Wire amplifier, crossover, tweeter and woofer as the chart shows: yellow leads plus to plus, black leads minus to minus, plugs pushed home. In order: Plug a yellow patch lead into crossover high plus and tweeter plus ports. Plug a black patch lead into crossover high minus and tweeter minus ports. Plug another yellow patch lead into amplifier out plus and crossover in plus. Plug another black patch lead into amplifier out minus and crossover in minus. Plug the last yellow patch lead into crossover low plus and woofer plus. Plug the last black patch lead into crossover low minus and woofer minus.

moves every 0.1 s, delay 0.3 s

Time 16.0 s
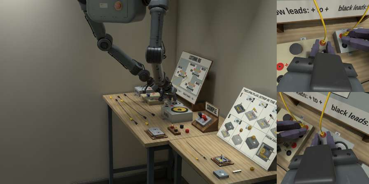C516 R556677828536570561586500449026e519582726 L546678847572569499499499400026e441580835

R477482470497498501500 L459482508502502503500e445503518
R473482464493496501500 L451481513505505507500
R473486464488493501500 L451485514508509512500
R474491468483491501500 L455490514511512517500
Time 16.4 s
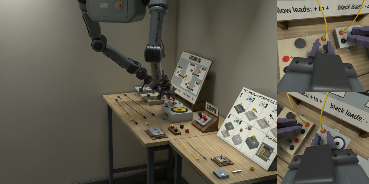C516 R550671820535572560587499450026e516577717 L536672849571571499498500400026e424582839

R478494471481490501500 L460493515513513519500
R478497473480489502500 L461496515514513519500
R477499473480489502500 L461498514514513520500
R477500473480489502500 L461498515514513520500
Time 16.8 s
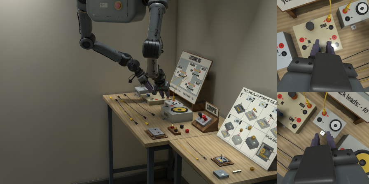C516 R539666805527585546592490463026e514570706 L516667855552585501481513403026e408578849

R477501474480489502500 L461500516514513520500
R477502474480489501500 L461501516514513520500
R478503475480489501500 L463502516513513520500e504493512
R479504475480489502500 L463503515513513521500
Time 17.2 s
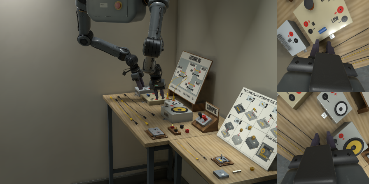C516 R529666793519596522597485484026e515569704 L498666861526596513457524413026e405573855

R480506476479489502500 L464504516514513521500
R480507476479489501500 L466505515514513520500
R481507479480489501500e534522538 L467506515514513520500
R482508481480489502500e541520545 L470507513514513520500
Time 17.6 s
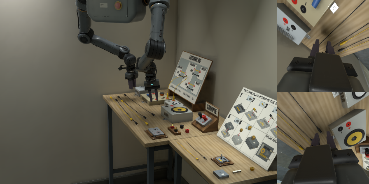C516 R519667781515599495599485505026e520574710 L482667867501596529434523429026e406571859

R486510482480489502500e537516545 L473508511514512520500
R489510482480489501500e522511538 L475508511513512519500
R489511484482491501500 L477510509511511517500
R489512487485493501500 L480511509510509514500
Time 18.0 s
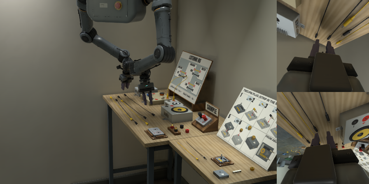C516 R511671772516594470596492526026e535582727 L468670873481584550416513447026e412570861

R491514491491495501500 L485513507506505509500
R495514494496498500500 L490513504503502504500
R498509497 L495508502
R500503500500500500500
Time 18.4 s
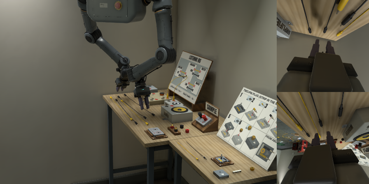C516 R506676766520586452593500538026e532585735 L459675877473571564408501460026e419571860

hold
R500500500
hold
hold
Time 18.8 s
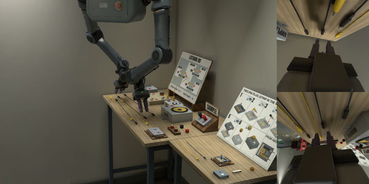C516 R506678765520585451593500538026e529585735 L458677877472570565408500461026e420571859

R501502502498500499494 L502506501500500500494
R501504503495500498500 L504512502
R501505504494499498500 L504515502
R501505502493499498500 L501515501
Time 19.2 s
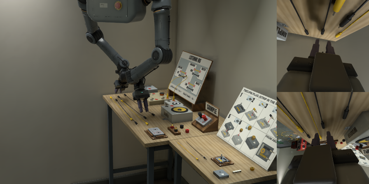C516 R506679765521584450593500538026e529585736 L458679877472570565408500461026e421572859

R501506500492500497500 L500513499
R501506500492500497500 L500511500
R501505501493500497500 L500508500
R501506500494500497500 L501505500
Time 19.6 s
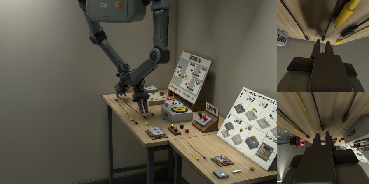C516 R506681766525577441592500539020e525586743 L459685878472570565408500461020e427573855

R501509500 L500503500
R500510500499500500500
R500509499
R500507500
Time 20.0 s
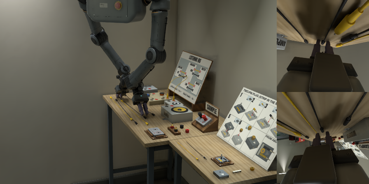C516 R507684766528571435592500539020e520587750 L459687878472570565408500461020e429574854

hold
hold
hold
R500500499500500500480 L500501500499500500480
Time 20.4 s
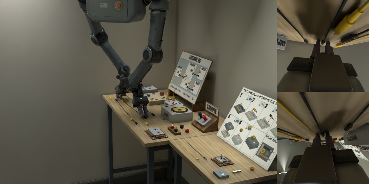C516 R506687766527571435592500539020e517587751 L459687878472570565408500461020e429574854

hold
hold
hold
hold
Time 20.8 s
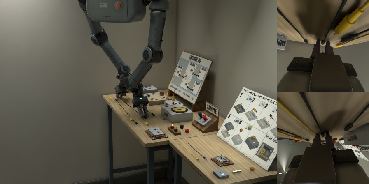C516 R506687766527571435592500539019e517587751 L459687878472571565408500461020e428574854

L498501499500500500500
hold
hold
R500496501502500501500 L499497500
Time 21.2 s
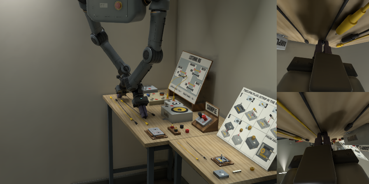C516 R507687766527571435592500539009e517587751 L460687878472571565408500461010e428574854

R500487501507500502500 L500489499
R501479501512500504500 L502482499499499499500
R502475501516501506500 L504478498498498498500
R503472504520503504500 L506475497495496494500
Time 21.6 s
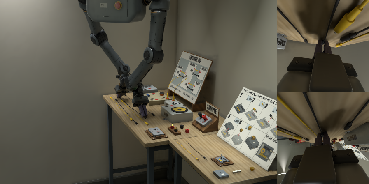C516 R506684767526574439592500539009e521587747 L459685878472571565408500461010e427573856

R506470507521507500500 L511472495491493488500
R508472510520510498500 L515472495487490484500
R509476512520511498500e530487478 L518475495486489483500
R510480513520511497500e527486479 L520479493486489482500e474496501
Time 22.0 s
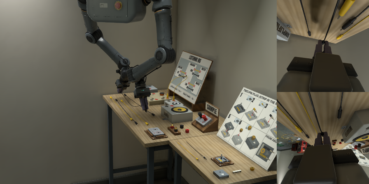C516 R508672768519590461594494533009e537583732 L462674876476579557411506455010e415570861

R513481516519511497500e519488483 L524481490485489482500e480497499
R514483521518511498500e508489481 L526482490485489482500
R515486522518511498500e499490477 L528485489485489482500
R518488523518511498500e494490474 L532487486485490482500
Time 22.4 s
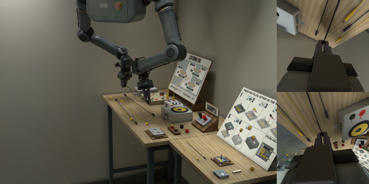C516 R513662775518597486598484514009e549578724 L472664873492593535423517438010e403568862

R520490526518511498500e495489477 L536489485485490482500
R522492529519511498500e500490483 L538491484486489482500
R522494531519511498500e503491487 L540494483486489482500
R522496531519511499500 L541497482485490482500
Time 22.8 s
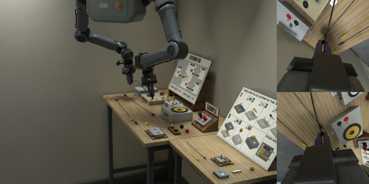C516 R520657785520598509598481492009e548574714 L486658867515598514440520423010e399570859

R523499532520511499500 L542499482485490482500
R523502532521511499500 L543502481486489482500
R523504532521510499500 L543505480486489482500
R524508533521510499500 L544508480486489483500
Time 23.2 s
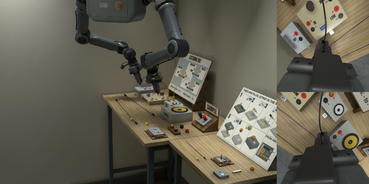C516 R530655799525591533594485470009e549571710 L504656860540592498459515410010e402573855

R526512537521509499500 L548513478487490483500
R525516536517507499500 L547517478490492487500
R522520532510504499500 L541521479494496493500
R516521524504502499500e499512523 L530521485498498497500
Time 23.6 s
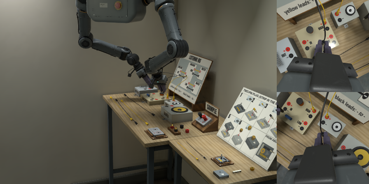C516 R540658814533576555588496453009e547573714 L524660851564576488477504403010e410579846

R509520514 L517520492
R503516506 L507517496
R500510502 L502511498
R500506500 L500506499
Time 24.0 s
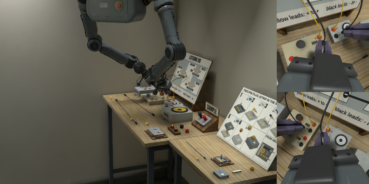C516 R548667825536570561586500449009e546578723 L538668845570571487482500402010e425581839

R500504500 L500503500
R500502500 L500502500
R500501500
L500501500
